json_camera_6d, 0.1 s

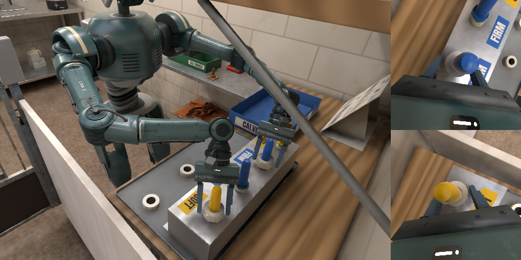R 48 206 652, -7 100 5, -100 -8 5, 63. L 232 98 819, -29 95 10, -88 -31 36, 63. Base. Camera 690, 5 -81 -58
{"right": {"position": [0.048, 0.206, 0.652], "rotation": [-0.050, 0.047, -0.998, -0.996, -0.076, 0.046], "gripper": 0.063}, "left": {"position": [0.232, 0.098, 0.819], "rotation": [-0.377, -0.014, -0.926, -0.880, -0.307, 0.363], "gripper": 0.063}, "base": [0.000, 0.000, 0.000]}

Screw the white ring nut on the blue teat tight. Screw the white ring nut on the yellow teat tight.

{"right": {"position": [0.047, 0.206, 0.652], "rotation": [0.234, 0.045, -0.971, -0.966, 0.122, -0.227], "gripper": 0.063}, "left": {"position": [0.231, 0.098, 0.818], "rotation": [-0.100, 0.039, -0.994, -0.989, -0.116, 0.095], "gripper": 0.063}, "base": [0.000, 0.000, 0.000]}
